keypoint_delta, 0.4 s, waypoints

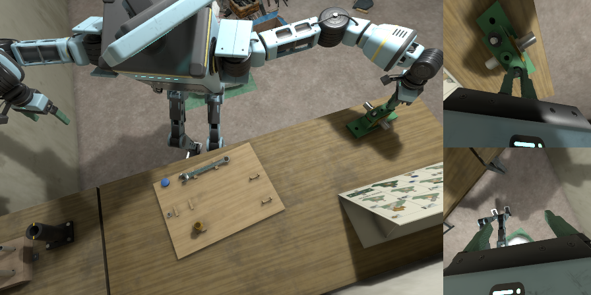R -648 725 461, 0 100 -1, -99 0 16, 110. L 571 863 553, 0 100 0, 32 0 95, 16. Base. Camera 973, -7 91 42, 100 8 0

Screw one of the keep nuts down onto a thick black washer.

R500500500 L500500500506500514494500486 B500500500
